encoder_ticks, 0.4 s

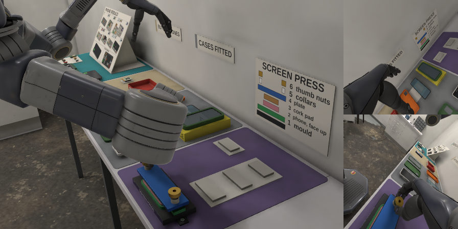R joints 48 74 -113 100 99 -44 -52, 373 -76 70, 0 -1 -100, -7 100 -1, 21, tips 14 28 124, 24 63 126, 6 65 126, -10 41 57, -22 41 51. L joints 45 67 -45 92 56 -95 6, 555 251 313, 0 -1 -100, -95 31 0, 96, tips 15 12 123, 21 -106 124, 4 -106 125, -13 -107 122, -28 -104 102. Torso joints 665. Base. Camera 107 -877 610, 36 82 -44, 89 -44 -9
2597,2894,759,3186,3180,1549,1451,21,14,28,124,24,63,126,6,65,126,-10,41,57,-22,41,51,2561,2809,1540,3096,2686,969,2114,96,15,12,123,21,-106,124,4,-106,125,-13,-107,122,-28,-104,102,665,0,0,2048

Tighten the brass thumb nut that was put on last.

2585,2861,799,3149,3203,1469,1351,27,14,25,125,25,67,126,6,68,126,-10,41,57,-22,41,52,2561,2808,1539,3095,2685,971,2113,96,15,12,123,21,-106,124,4,-106,125,-13,-107,122,-28,-104,102,666,0,0,2048
